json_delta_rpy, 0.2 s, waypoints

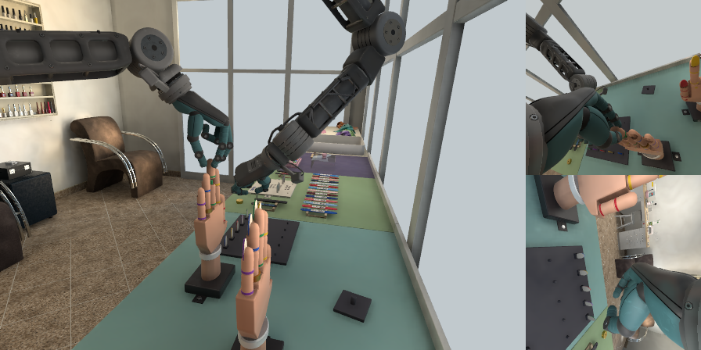R 128 -230 135, 50 -44 -75, 55 83 -12, 8, tips 18 29 106, 18 61 108, 6 44 74, -10 40 66. L 19 -36 278, 2 -1 -100, 42 91 0, 7, tips 15 -34 124, 24 -53 125, 6 -58 125, -10 -43 56. Camera -503 283 425, 72 -63 -28, -66 -75 2

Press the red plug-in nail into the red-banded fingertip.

{"right": {"position": {"x": 11.3, "y": 7.2, "z": -17.1}, "rotation": {"roll": 10.2, "pitch": 4.1, "yaw": -5.4}, "grip": 0.08, "thumb": {"thumb_x": 0.3, "thumb_y": 1.6, "thumb_z": -0.8}, "index": {"index_x": -0.5, "index_y": 0.3, "index_z": -0.1}, "middle": {"middle_x": 0.0, "middle_y": 0.3, "middle_z": 0.2}, "ring": {"ring_x": 0.0, "ring_y": 0.0, "ring_z": 1.0}}, "left": {"position": {"x": 0.0, "y": 0.1, "z": 0.0}, "grip": 0.00, "thumb": {"thumb_x": 0.8, "thumb_y": -7.6, "thumb_z": -2.1}, "index": {"index_x": -1.0, "index_y": 3.9, "index_z": -1.3}, "middle": {"middle_x": -0.5, "middle_y": 6.6, "middle_z": -2.9}, "ring": {"ring_x": 0.0, "ring_y": 0.8, "ring_z": 0.6}}}
